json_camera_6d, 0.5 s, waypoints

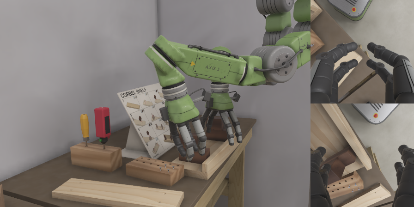R 219 108 1000, 3 98 18, 52 14 -84, 126, tips 19 -74 146, 18 74 147, -18 74 147, -18 -74 146. L 93 121 744, 28 93 25, 32 15 -93, 17, tips 19 16 147, 18 -17 147, -18 -16 146, -18 17 146. Base. Camera 420, -4 -98 -17
{"right": {"position": [0.219, 0.108, 1.000], "rotation": [0.853, -0.123, 0.508, 0.522, 0.139, -0.842], "gripper": 0.126, "thumb": [0.019, -0.074, 0.146], "index": [0.018, 0.074, 0.147], "middle": [-0.018, 0.074, 0.147], "ring": [-0.018, -0.074, 0.146]}, "left": {"position": [0.093, 0.121, 0.744], "rotation": [0.903, -0.344, 0.256, 0.323, 0.152, -0.934], "gripper": 0.017, "thumb": [0.019, 0.016, 0.147], "index": [0.018, -0.017, 0.147], "middle": [-0.018, -0.016, 0.146], "ring": [-0.018, 0.017, 0.146]}, "base": [0.000, 0.000, 0.000]}

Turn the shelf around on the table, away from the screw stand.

{"right": {"position": [0.220, 0.108, 1.000], "rotation": [0.846, -0.119, 0.519, 0.532, 0.130, -0.837], "gripper": 0.126, "thumb": [0.019, -0.073, 0.146], "index": [0.018, 0.075, 0.147], "middle": [-0.018, 0.074, 0.147], "ring": [-0.018, -0.068, 0.148]}, "left": {"position": [0.094, 0.120, 0.746], "rotation": [0.904, -0.342, 0.257, 0.323, 0.149, -0.935], "gripper": 0.016, "thumb": [0.019, 0.015, 0.146], "index": [0.018, -0.017, 0.147], "middle": [-0.018, -0.016, 0.146], "ring": [-0.018, 0.017, 0.146]}, "base": [0.000, 0.066, -0.131]}
